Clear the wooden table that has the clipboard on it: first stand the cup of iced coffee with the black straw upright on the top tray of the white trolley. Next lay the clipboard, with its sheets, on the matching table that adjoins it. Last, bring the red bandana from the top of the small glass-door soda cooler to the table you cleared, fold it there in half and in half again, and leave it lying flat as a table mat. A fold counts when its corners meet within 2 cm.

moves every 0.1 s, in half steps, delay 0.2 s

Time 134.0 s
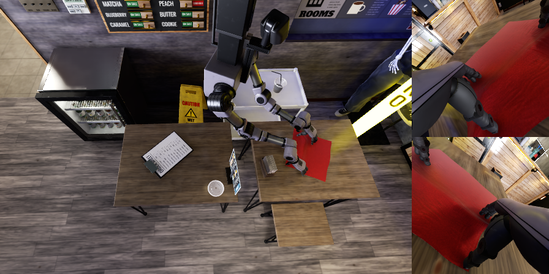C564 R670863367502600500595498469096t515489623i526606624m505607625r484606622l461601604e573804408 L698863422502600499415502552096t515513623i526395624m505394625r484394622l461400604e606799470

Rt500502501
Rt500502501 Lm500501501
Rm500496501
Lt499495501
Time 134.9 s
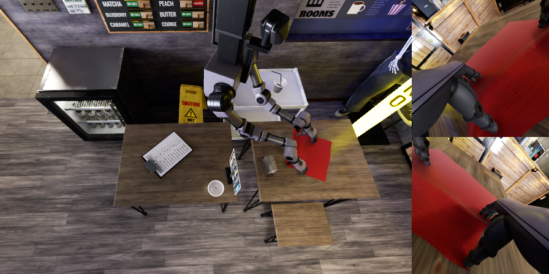C564 R670863367501600500595499470096t515490624i526606624m505606625r484606622l461601604e573804408 L698863422502600499415502552096t515513623i526395624m505394625r484394622l461400604e606799470

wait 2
Rt500501500
Lm500501500
hold
Rt500502500m500498501
hold
L493510503498502499500
hold
Lm500500501
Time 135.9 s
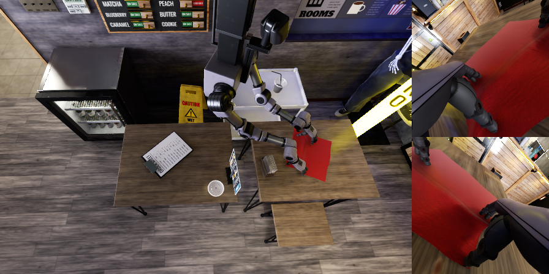C564 R669863367502600500595498470096t515491623i526606624m505606626r484606622l461601604e573804408 L698863422502600499414502552096t515512623i526395624m505394625r484394622l461400604e606799470

hold
Lt500496501
L495512504
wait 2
Rt501501500m500498500 Lt500496501
hold
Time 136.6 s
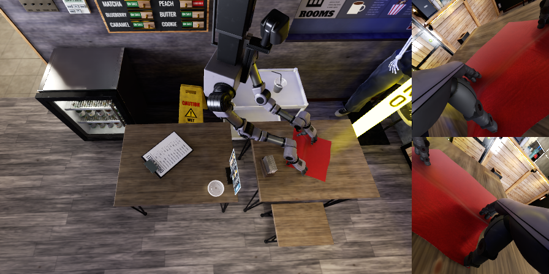C564 R669863367502600500595498470096t516492623i526606624m505606625r484606622l461601604e573804408 L698863422502600499415502552096t515512623i526395624m505394625r484394622l461400604e605799470

Lt500495501m500500499
Rm500498501
hold
Lt501494501
hold
L496510502
Rt500501501 Lt500497501m500500501
Lt500498500
Rm500499500
hold
Rt499500500
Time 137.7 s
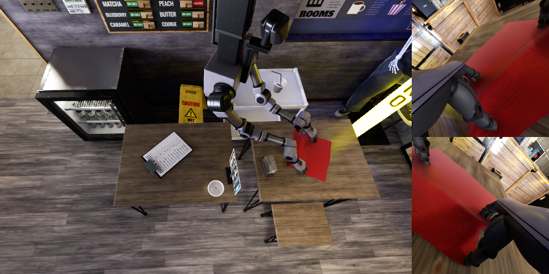C564 R669863367502600500595498470096t516492624i526606624m505606625r484606622l461601604e573804408 L698863422502600499415502552096t515511623i526395624m505393625r484394622l461400604e606799470

hold
Lt501497501
hold
Rm500499501 Lm500501500
hold
Rm500499501
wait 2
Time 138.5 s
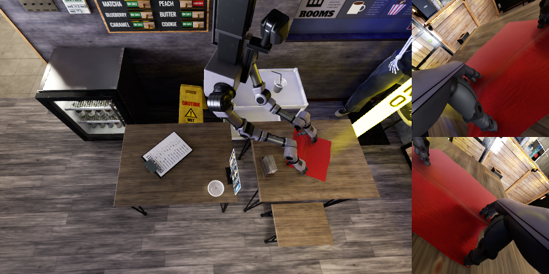C564 R669863367502600500595498469096t516492624i526606624m505606625r484606622l461601604e573804408 L698863422502600499415502552096t515511623i526395624m505394626r484394622l461400604e606799470

hold
hold
hold
hold
hold
Lm500501501
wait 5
Rt500500499
hold
Rm500499500
Lm500501500
Rt500501501
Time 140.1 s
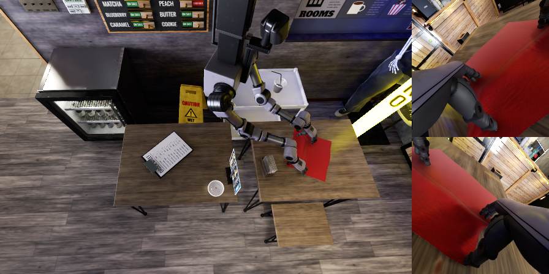C564 R669863367502600500595498469096t516492623i526606624m505607625r484606622l461601604e573804408 L698863422502600499415502552096t515511623i526395624m505394626r484394622l461400604e606799470

hold
hold
Rt501500500
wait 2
Rm500499501
Rt499500500 Lm500501500
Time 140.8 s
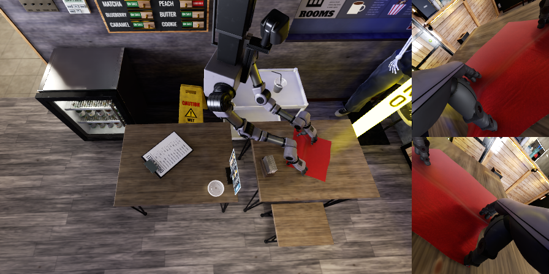C564 R669863367502600500595498469096t515492623i526606624m505607625r484606622l461601604e573804408 L698863422502600499415502552096t515510623i526395624m505393625r484394622l461400604e606799470

Rt499500500
hold
hold
Rt501500500
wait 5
Rt499500500
hold
hold
Rm500498500
hold
Rt501500500
hold
Rm500498501
hold
hold
hold
Lt500498500
Lm500502501
hold
Rt500501500
hold
hold
Rm500498501
hold
Lm500502500
hold
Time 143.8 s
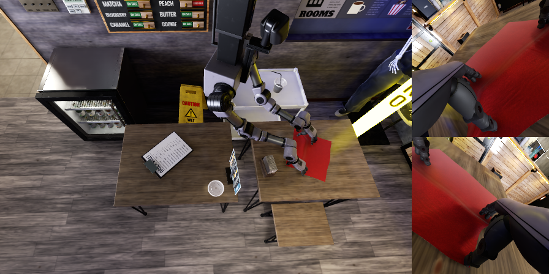C564 R669863367502600500595498470096t516492623i526606624m505606625r484606622l461601604e573804408 L698863422502600499415502552096t515511622i526395624m505394625r484394622l461400604e606799470

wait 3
R498494503501500506500 L493498507501500503500
R498482506502500508500 L490486510502500504500
R501472506503500509500t499498501 L493474514504500505500t500499501m500501500
R505470503503500507500t499496500m500501499 L496470509504500505500t500503500m500499500
R506478502502500504500 L499480504502500504500
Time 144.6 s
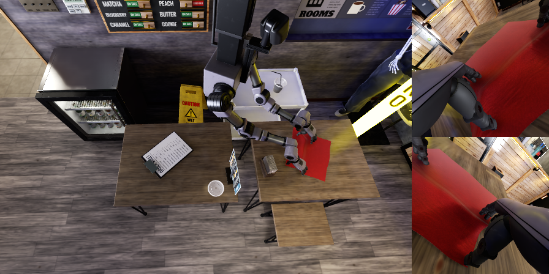C564 R669860368497600501595503470096t516492623i526606624m505605626r484606622l461601604e575803408 L696860424499600501415499552096t515509623i526395624m505395625r484394622l461400604e605800470

R502492501t500498499
Lt500501500m500499500
hold
L500500500
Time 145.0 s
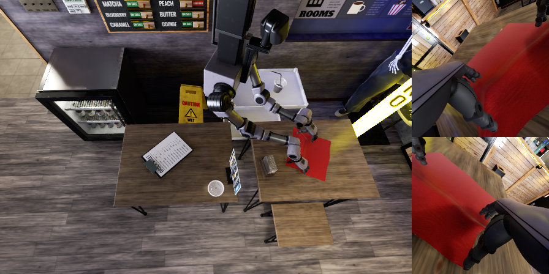C564 R669857368496600502595505470096t515488623i526606624m505606625r484606622l461601604e576802408 L696858425498600502415497552096t515512623i526395624m505394625r484394622l461400604e605800470

hold
hold
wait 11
R504496501t500505502i500495502m500498500r500499500l500499501 L496496509502502501500t500499500i500501500m500501500r500501500l500501501
R509494501t500508502i499490502m500495500r500495500l501496502 L491492520501504503500t500496501i500504501m500504500r500504500l501504502
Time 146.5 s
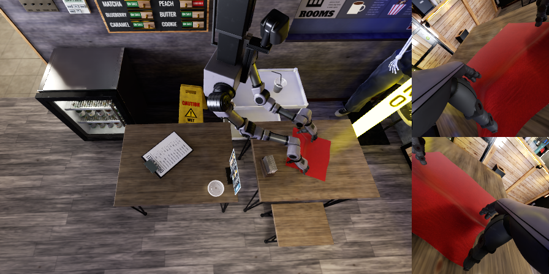C564 R669857368496600502595505470096t515487622i526606624m505606625r484606622l461601604e576802408 L696858425498600502415497552096t515512623i526395624m505394625r484394622l461400604e604800470

R513492502t500511501i499488501m500492500r501492500l501494503 L486490532501508503500t500493501i499507501m500508500r501507500
R515494503500502500500t500510500i499490500m500490500r501490500l502493503 L484492535501510503500t500492501i499507501m500510500r501509500l501505502
R511510502498502499500t500503499i500497499m500494500r501490500l502493503 L487508527500508500500t500493500i500505500m500505500r500504500l500502501
R504526501496500495500t500503500i500498500m500494500r500495500l500498501 L494524515498504496500t500495500i500504500m500505500r500504500
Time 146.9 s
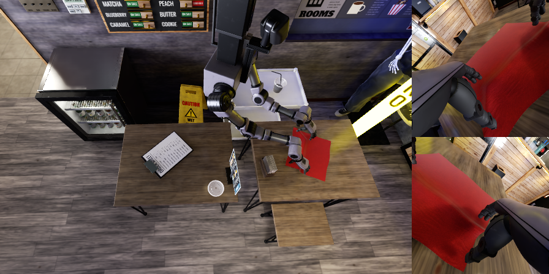C564 R672856368496600502595505469078t515501624i525592626m505596625r485596622l462594607e578801408 L693856431496600502418496557086t515504624i525403626m505403625r485403622l462405607e602803473

R500532500497500493500t500503500m500499500r500496500l500498501 L496532507496500495500t500499500i500501500m500501500r500503500l500502501
R497526501499500494500t500511500i500495500m500497500 L496526502498500496500t500492501i500503500m500503500
R500514500t500501500i500499500m500497500 L500514500t500499500i500501500m500501500r500500499l500501500
L503504499t500497500r500503500l500502501
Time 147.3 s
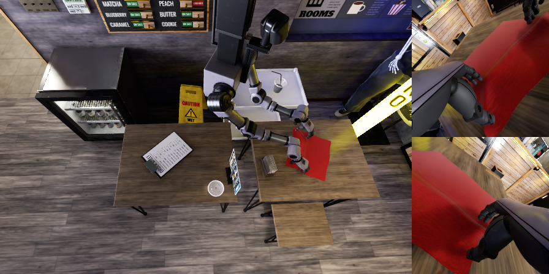C564 R672861368499600500595501469071t515505624i524590625m505593625r485591622l463591608e577801408 L692861432499600501418499558079t516500625i525406626m505405625r485406622l462406607e600805476

Lt499503500r500501500l500501500
Ll500499500
R497502501 Li500501500
R499504502 L500504500
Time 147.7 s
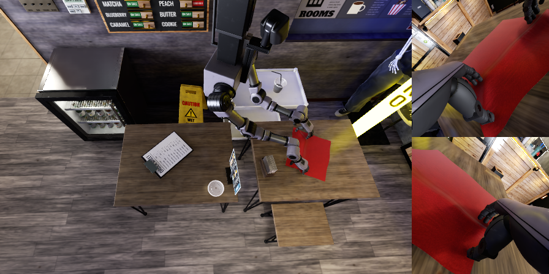C564 R673861368499600500595501469072t515503624i524590625m505590625r485591622l463591609e577801407 L693861432499600501419499558078t515499625i525406626m505406625r485407622l463410609e600805476

R500506500 L500508500
R500508500 L500508500
R500510500 L500508500
R499510502 L497510501
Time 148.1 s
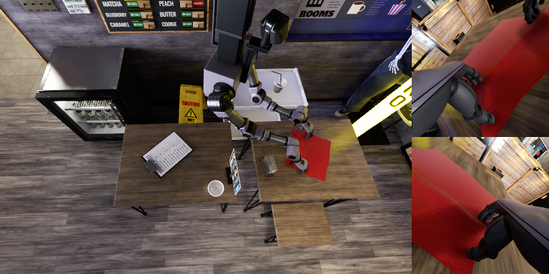C564 R673862368500600500595500469072t515503624i524590625m505590625r485591622l463591609e577801407 L693862432499600501419499558078t515500625i525407626m505407625r485407622l462408608e600805476

R497512501m500502501 Lm500501500r500501500
Lt500495500i500502500m500502500r500504500l501502501
R494510501i500501500 Lt501489500i500505500m500503500r500506500l501505502
Rt500502500m500504501 Lt501488501i500506501m500504501
Rt500503500 Lt501493500i500505500r500504500l501505501
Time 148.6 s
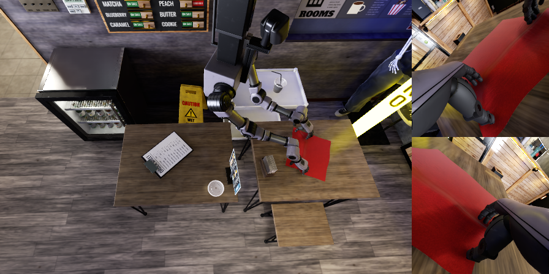C564 R673863368500600500595500469073t515501624i524590625m505588625r485591622l463591609e577801407 L693862432500600500418500558075t515499625i525408626m505408625r485410622l463409608e600805476

Ri500501500m500505502 Lt500497500m500504500r500504500l501504500
L495510504t500500499l501503500
Li500502500m500504500r500504500l501503500
Rt499502501m500505501 Lr500504500l501503500
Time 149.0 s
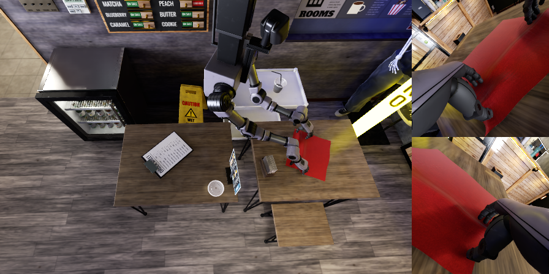C564 R673862368500600500595500469072t515503624i524590626m505589625r485591622l463591609e577802407 L693862432500600500418500558065t515491625i524412626m505412625r486415622l464416610e600805476

R493510503502500501500 L493510503500500500500i500503500m500504500r500504500l501503500
Rm500506501
Ll500501500
Rt500501500i500499500m500502500r500499500l500499501 L495510504t500499500i500502500m500502500r500502500l500502500
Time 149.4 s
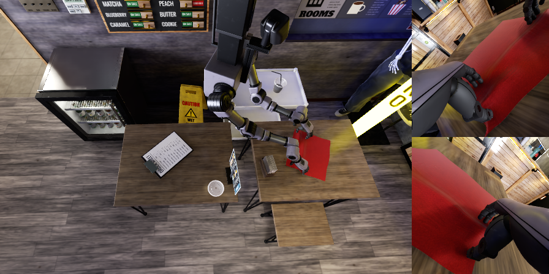C564 R673862368501600500595499469072t515504625i524591626m505592626r485591622l463591609e577802408 L694862432501600500418501558063t515492624i524414625m505415625r486420622l465420610e600805476

Rt500506500i500496500m500498500r500495500l501495501
Rt501513500i499493501m500496500 Li500502500
Rt501517499i499492500m500494499r500496500
Rt501511500i500495500r500497500l500498500
Rt500505500m500495500r500495500l501495500
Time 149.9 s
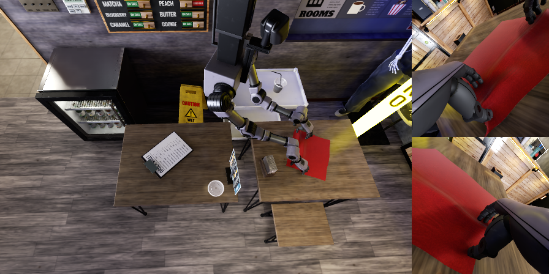C564 R673862368500600500595500469061t515511625i524584626m505589625r486586622l464586610e577802407 L694862432501600500418501558062t515492624i524414625m505416625r486422622l465421610e600805476

Rt500503500i500497500m500495501r501492500l502493500
Rt500502500
Rt500501500m500497500l501497500 L492512504
Rm500497500r500497500l501497500
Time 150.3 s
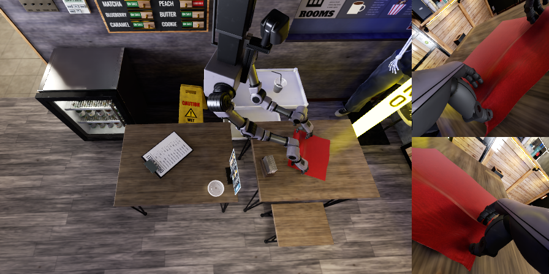C564 R673862368500600500595500469053t515514625i524581626m505584625r486578622l465579610e577801407 L694862432501600500418501558062t515492624i524414625m505416625r486422622l465421610e600805476

hold
R493510503m500498500r500498500
Rm500498500l500499500
Rr500499500
Ri500499500l500499500
R493510503499500502500r500499500
hold
R493512503
R493512503502500501500
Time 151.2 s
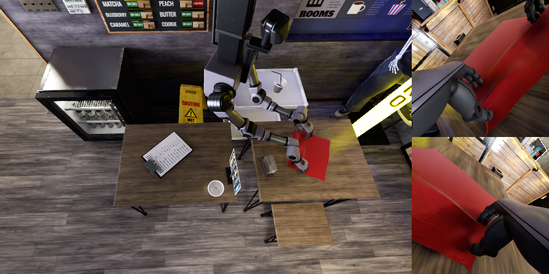C564 R673862368500600500595500469052t515513625i523579626m505581625r487574622l466575610e577801407 L694862432501600500418501558062t515492624i524414625m505416625r486422622l465421610e600805476

L494510506
Rm500499500
Rl500499500
Li500502500
Rt500501500l500501500
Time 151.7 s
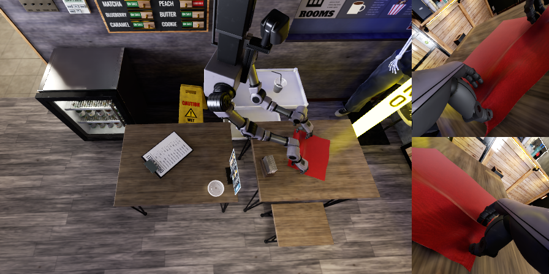C564 R673862368500600500595500469052t515513625i523579626m505580625r487574622l466574610e577801407 L694862432501600500418501558062t515492624i524415625m505416625r486422622l465421610e600805476

R491512503t500494501i501507501m500506501r499509502l498508500 L492510504t500505501i500496501m500495501r499493501l499493499
R489512505t500482500i502519501m500518501r498523502l496518498 L491510506t500514501i501486501m500484502r498482501l496483497
R488512504t500476498i502522499m500525500r497528500l496521496 L488512507t500519499i502484500m500479501r498477500l496480494
R488512507t500479497i502518498m500521499r498521498l496518494 L488512507t500517497i501487498m500480499
R489512505t500487497i502516495m500515498 Lt501512497i501493498m500484499r499489499l499493497
R491510503t500496499i501508498m500511499 L492510504t501508498m500487499
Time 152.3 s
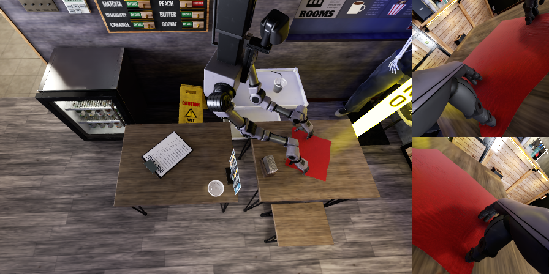C564 R672863368500600500595499469096t515491624i525600626m505602625r484603623l461597606e576802408 L693862432501600500418501558095t515509624i526398626m505400625r484399623l461403606e599806476

R493508503i500501500 L493510503m500491499
R493508503t500502500 L493508503501500503500t500499500
R493508503t500502501i500498501 Lt500496502m500499500
R493508503m500500501 Lm500502501
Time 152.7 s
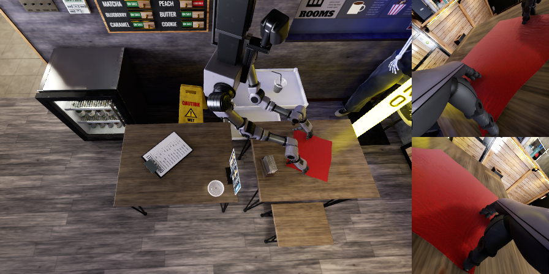C564 R671863368500600500595499469096t515487623i526606624m505611624r484606622l460602603e575803408 L692863433501600499418501558096t516517621i526394624m505387624r484394622l460398603e598807477

Rm500499501 L497508501m500503501
Rt501501500m500497501 Lt499499500i500501500m500504501
Rm500496501 Lm500505501
Rm500495501 Li500501500m500506501
Rm500495501 Lm500507502
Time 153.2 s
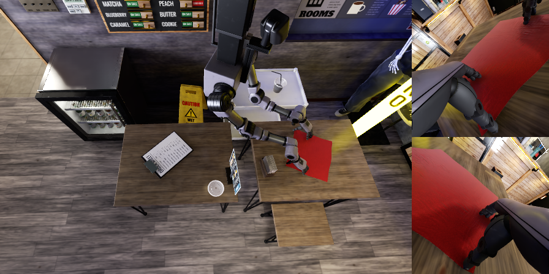C564 R671863368500600500595500469096t515488623i526605624m505612624r484606622l460602603e575803409 L692863433501600499418502558096t515513623i526394624m505388624r484394622l460398603e598807477

Rm500494501 Lm500507502
Rm500493502 Li500499500m500508502
Rm500493502 Lm500508502
Rm500493502 Lm500508502
Rm500492502 L492508504i500501500m500508502
R494500501t500499500 L495500504504500505500m500508501
R499488502503500507500m500492501 L500488500504500508500m500508501
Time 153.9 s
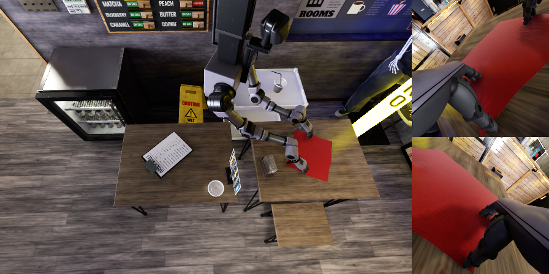C564 R671863368501600500595499469096t516488623i526605624m505608625r484606622l460602603e575803408 L692863433502600499418502558096t515512623i526394624m505392625r484394622l460398603e598807477

R511472498503502509500 L513472495504496508500m500506501
R527456492503502509500m500499500 L529456489504490508500m500501500
R541450486m500504499 L546450483504480505500m500495499
R543456486500502500500m500505499 L552454480502474501500
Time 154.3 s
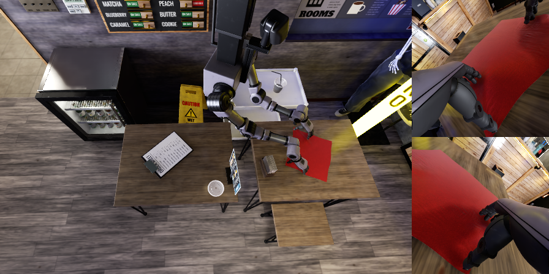C564 R673858368496600501595504468096t515487623i526605624m505601626r484606622l460602603e579800407 L694858432497600502417496555096t515512623i526395624m505400626r484394622l460398603e602804475

R536466490 L546464483500474500500m500496499
R529474493500502500500m500502500 L536474486500478500500m500498500
R519484496500502500500 L523486491
L509494497
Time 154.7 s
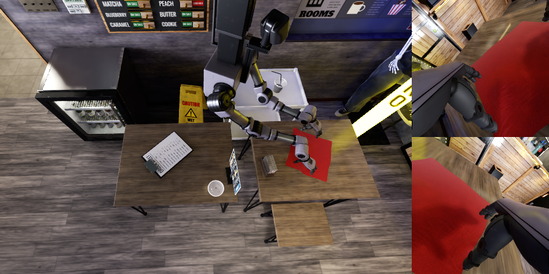C564 R681850366496600501594505467096t515487623i526605624m505606625r484606622l460602603e586793404 L704850428495600502408495540096t515512623i526395624m505394625r484394622l460398603e610797470

hold
hold
hold
hold
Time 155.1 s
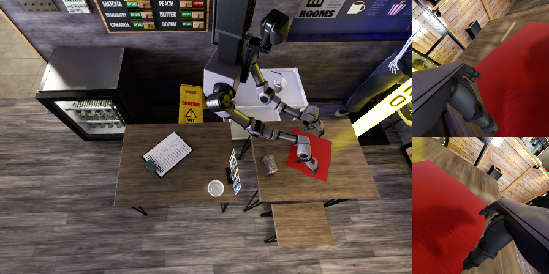C564 R682849365496600501594505467096t515487623i526605624m505606625r484606622l460602603e587792403 L705849428496600502408495539096t515512623i526395624m505394625r484394622l460398603e611795470

hold
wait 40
B502500500
B509500500
B517500500
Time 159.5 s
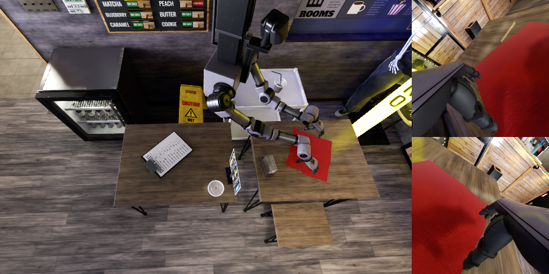C564 R682849365496600501594504467096t515487623i526605624m505606625r484606622l460602603e587792403 L705849428496600502408495539096t515512623i526395624m505394625r484394622l460398603e612796470

B519500500
hold
hold
hold
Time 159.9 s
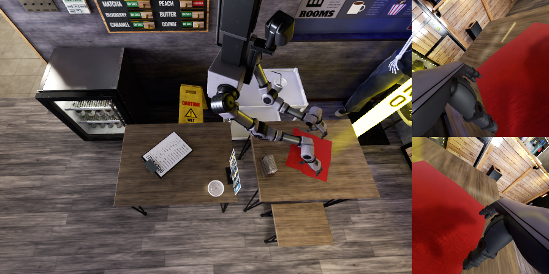C564 R689849362496600501594504467096t515487623i526605624m505606625r484606622l460602603e593792401 L712848425496600501408496539096t515512623i526395624m505394625r484394622l460398603e617795467

R494504501
hold
hold
hold
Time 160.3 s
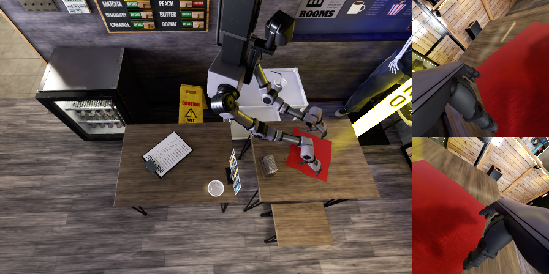C564 R687849363496600501594504467096t515487623i526605624m505606625r484606622l460602603e593792401 L710849426496600502408495539096t515512623i526395624m505394625r484394622l460398603e617796468

hold
R501504498t500505501m500499500 L503504499t500496501i500503501m500501500r500501500
R502508497499502497500t500510502i500496501m500496500r500496500l501497502 L504508498499500497500t500490502i499509501m500504500r500504500l501503502
R501512496498504496500t499512501i499493501m500492500r501493500l501495503 L504512498498500496500t500487501i499511501m500508500r501507500l501505503
